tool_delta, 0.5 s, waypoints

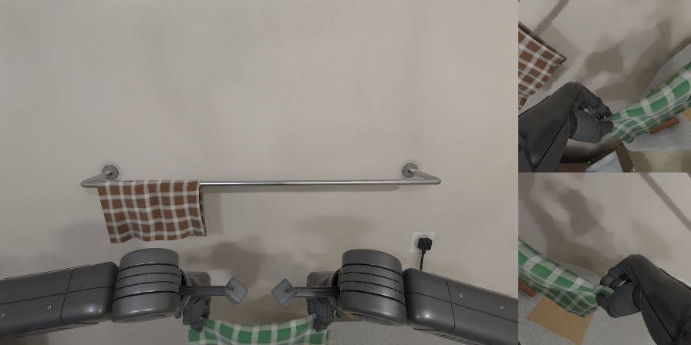R 111 386 354, -1 100 9, -5 -9 99, 0, tips 16 39 123, 21 54 125, 4 53 125, -13 52 121, -28 52 109. L -113 385 352, 0 100 8, -4 8 -100, 0, tips 15 -39 124, 22 -53 126, 4 -54 125, -12 -49 122, -28 -51 109. Base. Head 0 14. Camera 1537, 0 25 97, 100 0 0

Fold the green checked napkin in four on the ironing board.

R500502500t500503499i500498499m499498500r501500500l500501500 L500500500500500500501t501494498i498507498m501502499r500501500l500499501 B500500500
